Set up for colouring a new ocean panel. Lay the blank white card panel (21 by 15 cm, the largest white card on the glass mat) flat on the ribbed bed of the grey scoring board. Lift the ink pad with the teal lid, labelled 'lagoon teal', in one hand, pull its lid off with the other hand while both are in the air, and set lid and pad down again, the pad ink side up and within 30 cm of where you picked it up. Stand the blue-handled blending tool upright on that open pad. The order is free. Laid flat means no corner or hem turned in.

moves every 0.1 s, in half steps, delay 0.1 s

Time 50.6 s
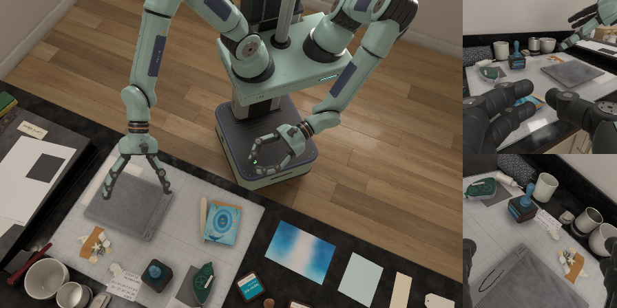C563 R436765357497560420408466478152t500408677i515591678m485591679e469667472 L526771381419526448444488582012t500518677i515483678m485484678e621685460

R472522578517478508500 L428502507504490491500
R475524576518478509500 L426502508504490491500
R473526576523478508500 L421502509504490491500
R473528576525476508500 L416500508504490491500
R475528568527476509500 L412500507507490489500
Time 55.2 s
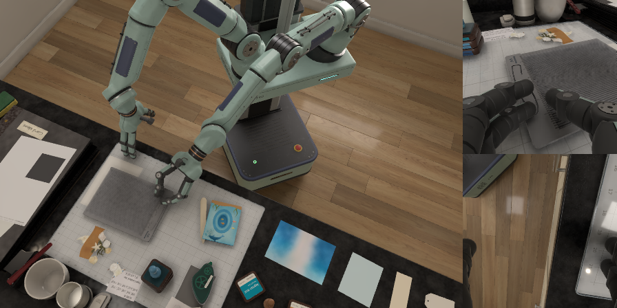C563 R423805429503600507463508407152t500408677i515590678m485591677e462672469 L450802364439547437426494567012t500518677i515483678m485484677e549736466

R505492514
R500484500i500499501m500499501
R491480477i500501500m500500501
R482484456m500501500
R474490440 Lm500497501
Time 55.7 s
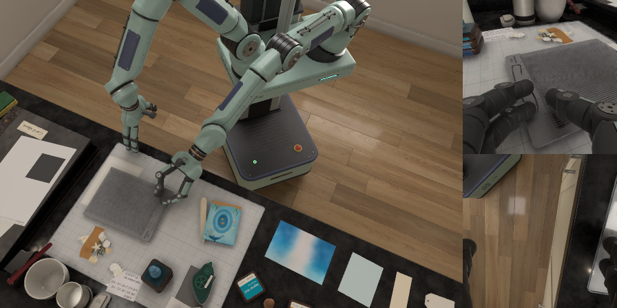C563 R424802431503600508463509408152t500408677i515589678m485590678e464670471 L450802364439547437426494567012t500518677i515483678m485484678e549735467

R473496436i500501500
R479498452
R488500472
R494500490 Lm500496502
hold
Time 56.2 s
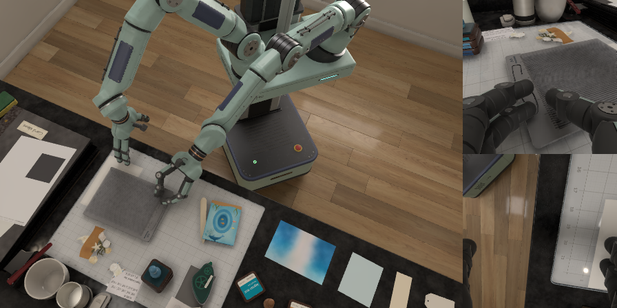C563 R419801418504600509463509408152t500409677i515590678m485590678e460675465 L450802364439547437426494567012t500518677i515483678m485484677e549735467

hold
hold
L502508500m500496502
L502504500
R500502498 L504502499502498499500
R499504496 L507504498m500497502
